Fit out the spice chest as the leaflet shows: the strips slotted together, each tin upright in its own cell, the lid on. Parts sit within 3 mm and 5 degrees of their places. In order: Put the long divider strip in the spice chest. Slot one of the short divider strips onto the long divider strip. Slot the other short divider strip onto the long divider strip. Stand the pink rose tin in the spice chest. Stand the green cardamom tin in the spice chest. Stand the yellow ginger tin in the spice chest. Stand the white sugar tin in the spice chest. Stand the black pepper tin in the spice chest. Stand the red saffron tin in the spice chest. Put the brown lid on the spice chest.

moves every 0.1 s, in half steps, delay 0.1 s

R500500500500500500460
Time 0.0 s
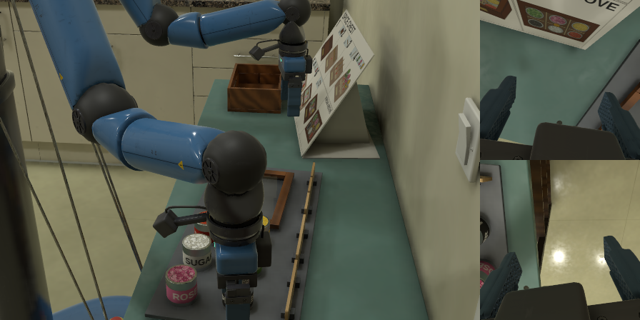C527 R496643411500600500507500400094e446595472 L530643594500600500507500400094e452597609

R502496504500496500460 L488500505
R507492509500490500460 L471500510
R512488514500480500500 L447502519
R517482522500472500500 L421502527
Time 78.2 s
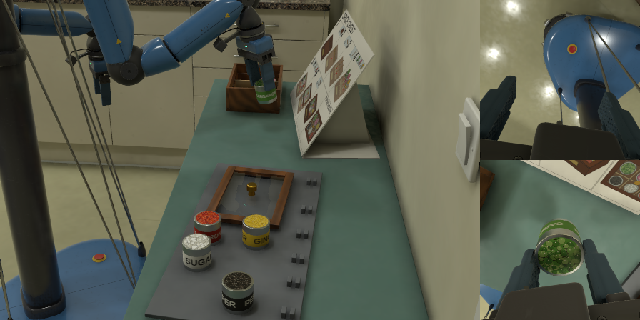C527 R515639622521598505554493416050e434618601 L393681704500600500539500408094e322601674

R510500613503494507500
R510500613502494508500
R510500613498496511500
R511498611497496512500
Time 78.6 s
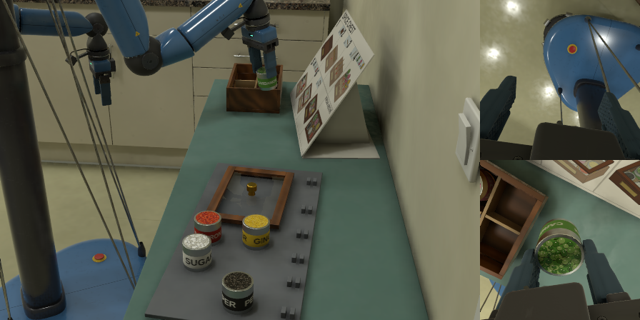C527 R517639647515599507558497418050e444615610 L393681704500600500539500408094e322601674

R508498612496496514500
R508500612494496515500
R509500610493496512500
R509498610495496509500
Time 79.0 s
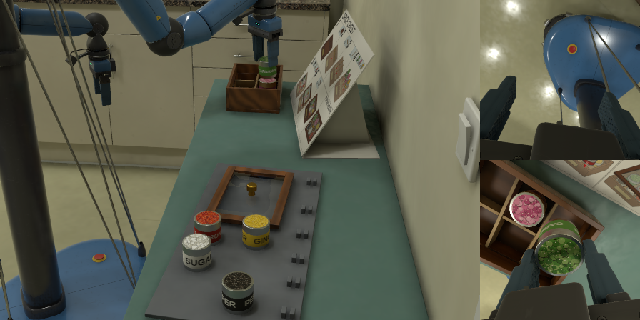C527 R519640671504600503560500420050e455606625 L393681704500600500539500408094e322601674

R508500605497496505500
R509504594499496502500
R508510565
R505512535501498498500
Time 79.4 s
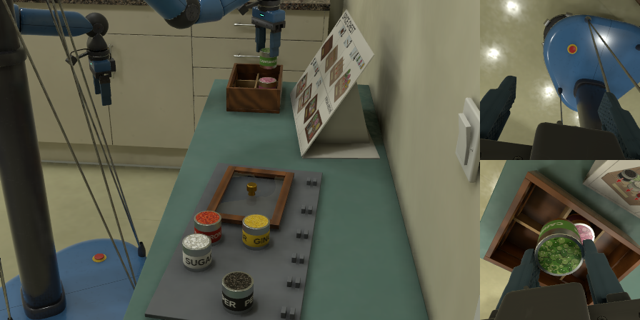C527 R521641694499600500562500422050e463593640 L393681704500600500539500408094e322601674

R502510513
R501502503
hold
hold
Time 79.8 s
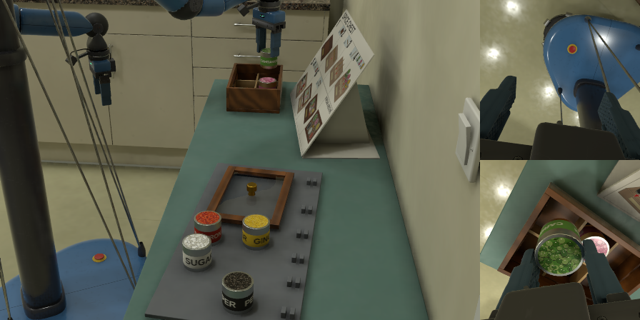C527 R522643698500600500563500422050e464590643 L393681704500600500539500408094e322601674

hold
hold
hold
R502500501
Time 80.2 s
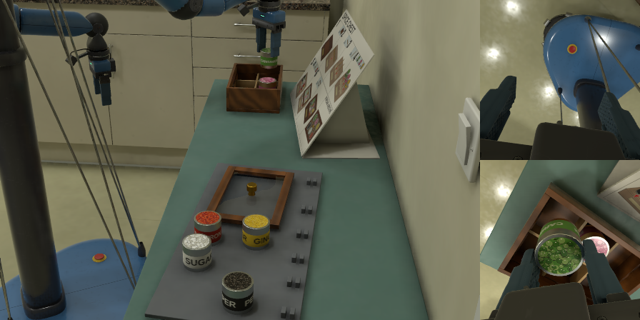C527 R522643698500600500563500422050e464590643 L393681704500600500539500408094e323601674

hold
hold
hold
R497518501
R498536503
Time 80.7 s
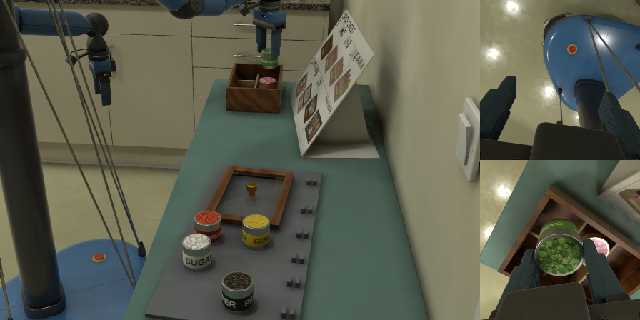C527 R522643699500600500563500422050e465590643 L393681704500600500539500408094e323601674

R499548502
R499552502502500501500
R500550500
R500540500
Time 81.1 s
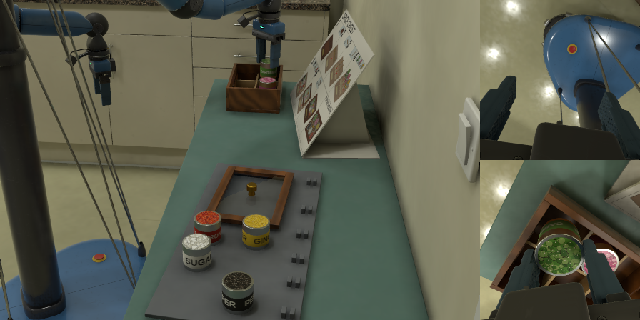C527 R522654699499600500563501422050e465589644 L393681704500600500539500408094e322601674

R500530500
R498520499
R500508500
hold
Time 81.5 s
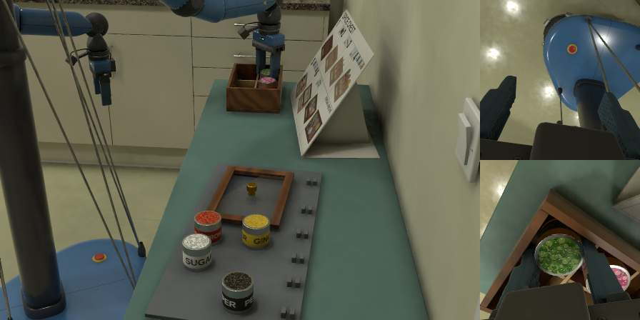C527 R522660699500600500563501422050e465588644 L393681704500600500539500408094e322601674

R500500500
hold
R500502500500500500510
R500502500500500500504
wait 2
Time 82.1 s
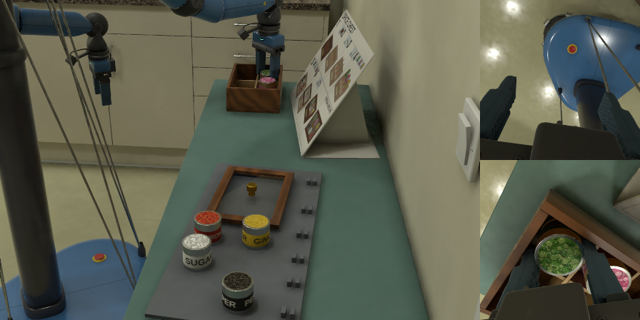C527 R522660699500600500563500422050e465588644 L393681704500600500539500408094e323601674

hold
hold
R500496500
R500486500
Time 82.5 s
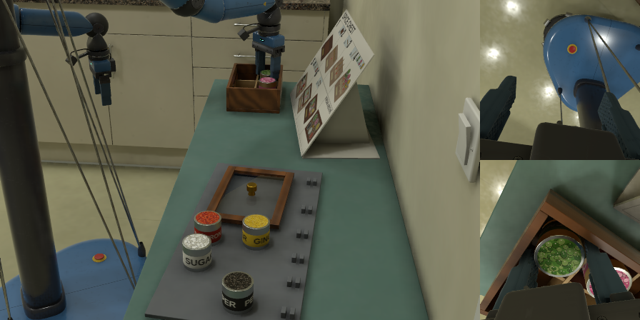C527 R522661699500600500563501422054e465588644 L393681704500600500539500408094e323601674

R498474499
R498462499498500499500
R499456495
R499458467500506500500
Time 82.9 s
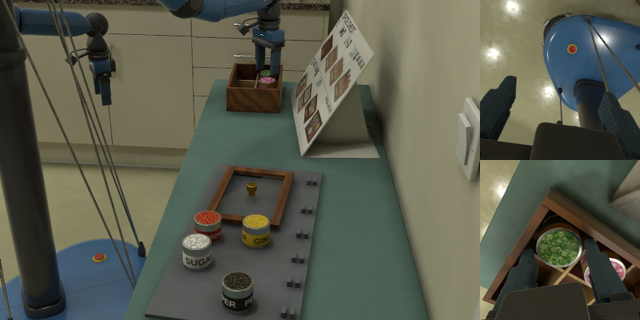C527 R522656699500600500563500422054e465589644 L393681704500600500539500408094e323601674

R496466432500512500513
R493482405500516500500
R492492393499520502500
R493498386499520502500
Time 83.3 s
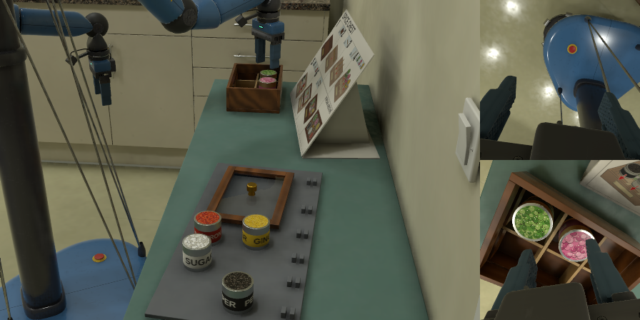C527 R521648687501600500557500418064e460599634 L393682704500600500539500408094e323601674

R494500389500520500500
R494502389500520500500
R494500389501520498500
R494500389501522494500
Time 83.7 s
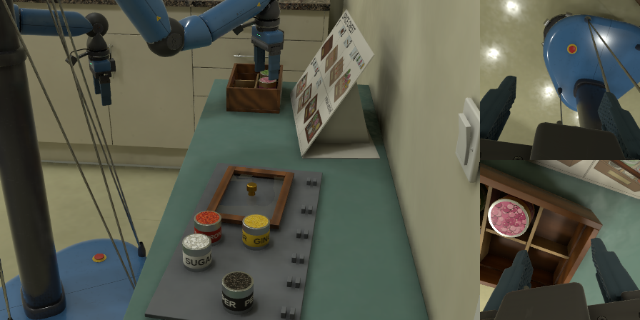C527 R519648662501600501544501410067e453608620 L393681704500600500539500408094e323601674

R494500389502522492500
R495500388502520492500
R495500388502520492500
R495500390501520494500
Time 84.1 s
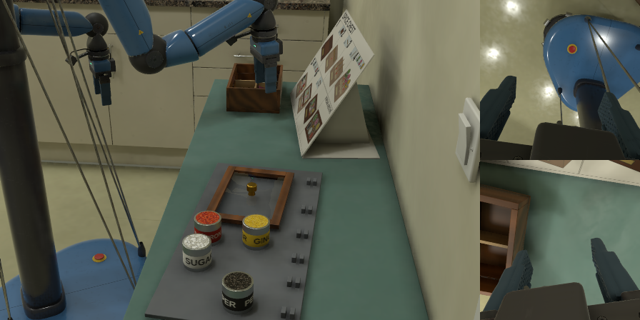C527 R518647638506600503529501404067e444615608 L393681704500600500539500408094e323601674

R495500390499520495500
R494500389498520496500
R494498389498520499500
R494498389498520499500
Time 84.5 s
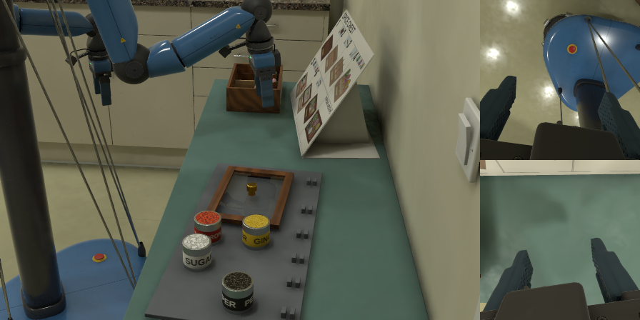C527 R516647614511599502514501401067e436618600 L393681704500600500539500408094e323601674

R494500389497520498500
R495500388497520498500
R493500386497522501500
R492498388497522501500
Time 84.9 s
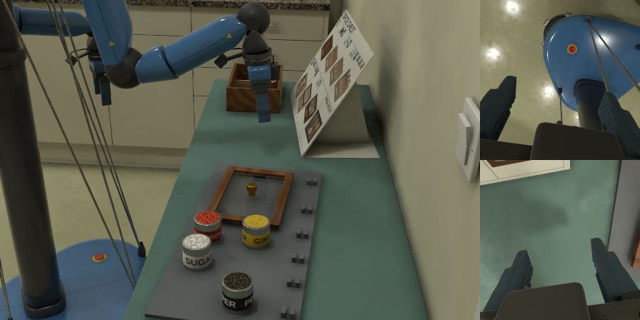C527 R514647589512599500499500400067e433618595 L393681704500600500539500408094e323601674

R494498389497520501500
R493500386496520502500
R493500386498520503500
R493498386498520503500
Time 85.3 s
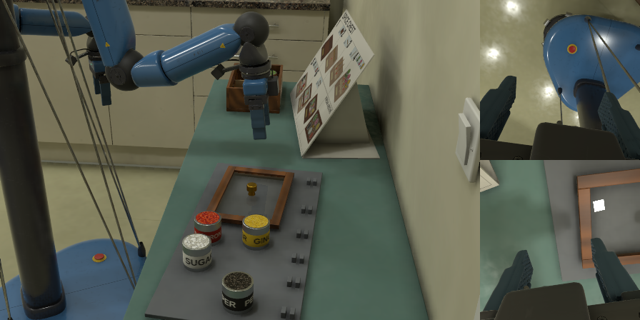C527 R512647565511599497483499401067e435618590 L393681704500600500539500408094e323601674

R493498386498520503500
R494500389500520504500
R493498391503520507500
R491498390504520509500
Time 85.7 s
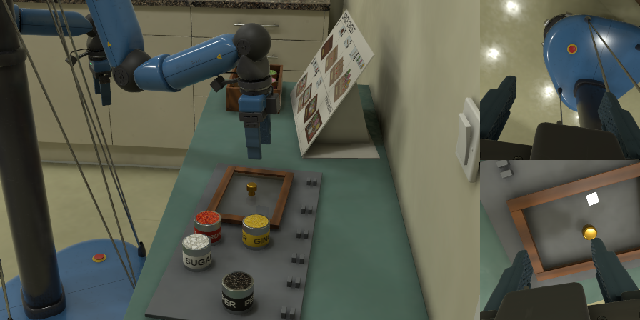C527 R510647540508600496468499405067e441615581 L393681704500600500539500408094e323601674

R491498390504520509500
R491498390503520507500
R493498391502520504500
R492498395501520503500
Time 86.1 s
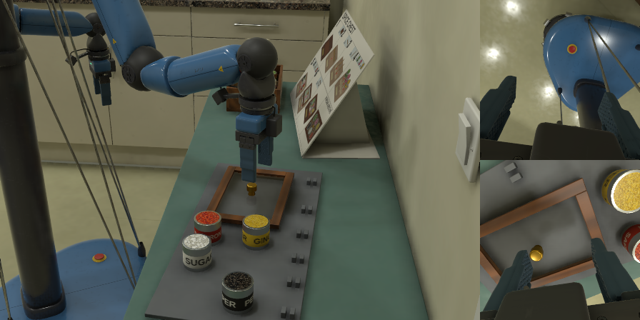C527 R507647516501600499454500411067e449609568 L393681704500600500539500408094e323601674

R492496407499518502500
R495496430500514500500
R499498455500508500500
R501498479
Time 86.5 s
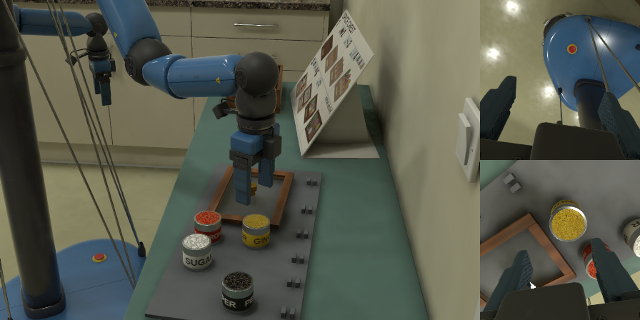C527 R506646496500600501443501418067e453601555 L393681704500600500539500408094e323601674

hold
hold
hold
R500514500498502499500
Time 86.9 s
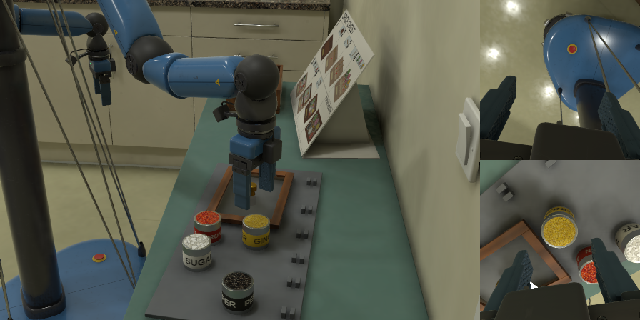C527 R506646494500600500442500419067e454599553 L393681704500600500539500408094e323601674

R500530500
R500542500
R500546500
R500540500
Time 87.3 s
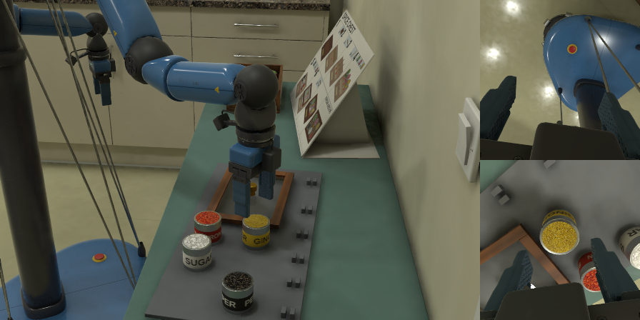C527 R506652494500600500441500419067e453600554 L393681704500600500539500408094e323601674

R499532502
R499526502
R500520500
R500510500
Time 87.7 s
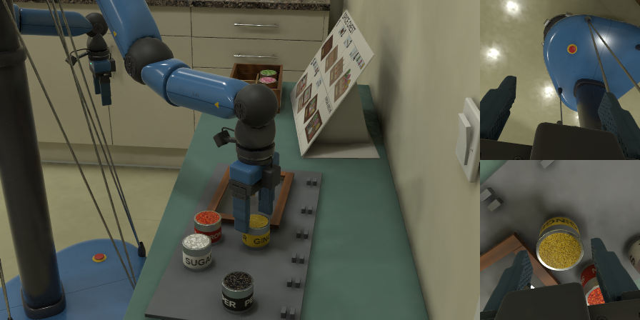C527 R506660494500600500441500419067e453601554 L393681704500600500539500408094e323601674

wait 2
R500500500500500500460
R500500500500500500460
R500498500500500500460
hold
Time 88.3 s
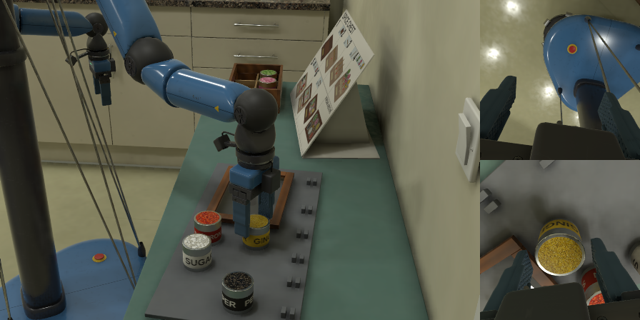C527 R506661494500600500441500419067e453601554 L393681704500600500539500408094e323601674

R500500500500500500460
R500500500500500500460
R500500500498500499490
R500500500500500500490
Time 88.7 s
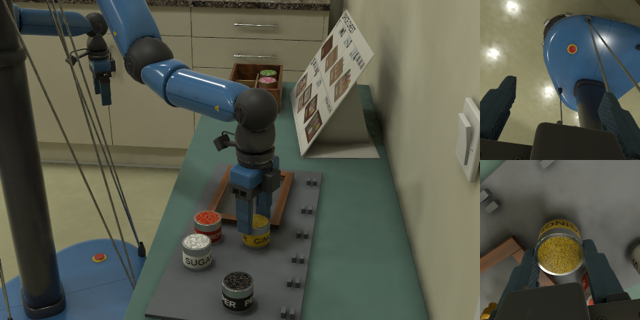C527 R506661494500600500441500419050e453600554 L393681704500600500539500408094e323601674

R500500500500500500490
hold
hold
hold
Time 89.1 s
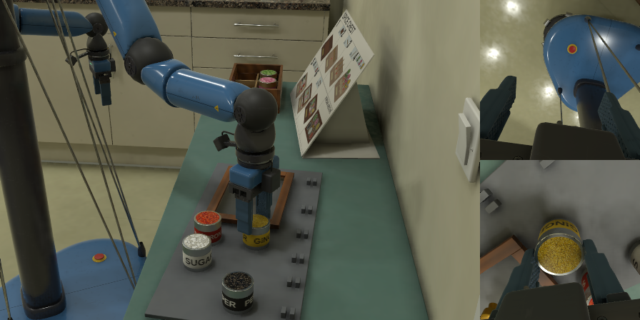C527 R506661494500600500441500419050e453601554 L393681704500600500539500408094e323601674

hold
R500478500
R500456504
R501442522501502503500
R503438546
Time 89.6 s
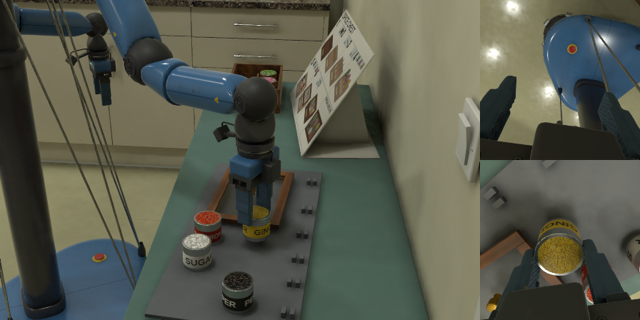C527 R506655495500600499441500419050e452601555 L393681704500600500539500408094e323601674

R504452575500502500500
R506474599500504500500
R507486609498506496500
R509492610495504492500
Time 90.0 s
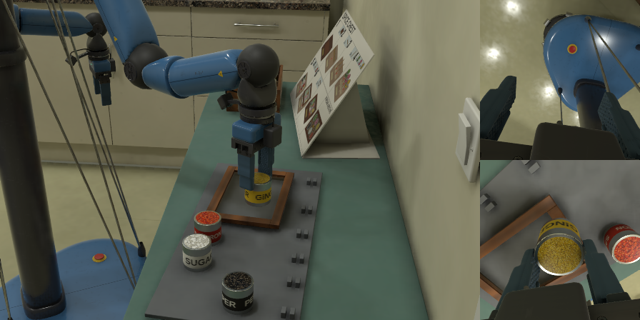C527 R507646512500600498439499421050e450606563 L393681704500600500539500408094e322601674

R510496608494504490500
R510496608497504489500
R509496610499504490500
R509496610499506490500
